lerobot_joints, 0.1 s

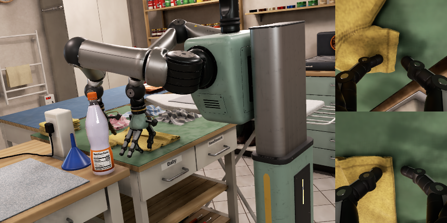R joints 110 -12 -114 94 -64 18 106, 415 108 879, 0 -6 -100, 0 100 -6, 27, tips 0 -22 145, 23 102 129, 0 22 147, -23 102 130. L joints 107 24 -123 83 -62 18 95, 613 164 879, 4 -5 -100, -57 82 -7, 26, tips 0 24 145, 23 -99 132, 0 -20 147, -23 -102 129. Torso joints 691. Base. Camera -607 1011 1347, 68 -70 -24, -73 -67 -10
{"right_j1.pos": 110.0, "right_j2.pos": -11.6, "right_j3.pos": -113.7, "right_j4.pos": 94.5, "right_j5.pos": -64.0, "right_j6.pos": 18.0, "right_j7.pos": 105.5, "right_grip.pos": 21, "right_thumb_x.pos": 0.0, "right_thumb_y.pos": -22.4, "right_thumb_z.pos": 145.2, "right_index_x.pos": 23.0, "right_index_y.pos": 102.3, "right_index_z.pos": 129.3, "right_middle_x.pos": 0.0, "right_middle_y.pos": 21.9, "right_middle_z.pos": 146.7, "right_ring_x.pos": -23.0, "right_ring_y.pos": 101.7, "right_ring_z.pos": 130.1, "left_j1.pos": 107.0, "left_j2.pos": 23.8, "left_j3.pos": -122.9, "left_j4.pos": 83.3, "left_j5.pos": -62.0, "left_j6.pos": 18.0, "left_j7.pos": 94.6, "left_grip.pos": 21, "left_thumb_x.pos": 0.0, "left_thumb_y.pos": 24.0, "left_thumb_z.pos": 144.7, "left_index_x.pos": 23.0, "left_index_y.pos": -99.5, "left_index_z.pos": 132.0, "left_middle_x.pos": 0.0, "left_middle_y.pos": -19.6, "left_middle_z.pos": 146.7, "left_ring_x.pos": -23.0, "left_ring_y.pos": -102.2, "left_ring_z.pos": 129.5, "t1.pos": 691.1, "forward.pos": 0.0, "left.pos": 0.0, "turn_left.pos": 0.0}

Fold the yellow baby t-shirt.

{"right_j1.pos": 109.8, "right_j2.pos": -11.8, "right_j3.pos": -114.0, "right_j4.pos": 94.3, "right_j5.pos": -64.1, "right_j6.pos": 18.1, "right_j7.pos": 105.4, "right_grip.pos": 13, "right_thumb_x.pos": 0.0, "right_thumb_y.pos": -16.8, "right_thumb_z.pos": 145.2, "right_index_x.pos": 23.0, "right_index_y.pos": 102.4, "right_index_z.pos": 129.5, "right_middle_x.pos": 0.0, "right_middle_y.pos": 17.6, "right_middle_z.pos": 146.5, "right_ring_x.pos": -23.0, "right_ring_y.pos": 103.1, "right_ring_z.pos": 129.1, "left_j1.pos": 106.7, "left_j2.pos": 23.9, "left_j3.pos": -122.9, "left_j4.pos": 83.3, "left_j5.pos": -61.6, "left_j6.pos": 17.8, "left_j7.pos": 94.5, "left_grip.pos": 14, "left_thumb_x.pos": 0.0, "left_thumb_y.pos": 20.0, "left_thumb_z.pos": 144.7, "left_index_x.pos": 23.0, "left_index_y.pos": -102.6, "left_index_z.pos": 128.8, "left_middle_x.pos": 0.0, "left_middle_y.pos": -14.5, "left_middle_z.pos": 146.7, "left_ring_x.pos": -23.0, "left_ring_y.pos": -102.5, "left_ring_z.pos": 129.2, "t1.pos": 690.7, "forward.pos": 0.0, "left.pos": 0.0, "turn_left.pos": 0.0}
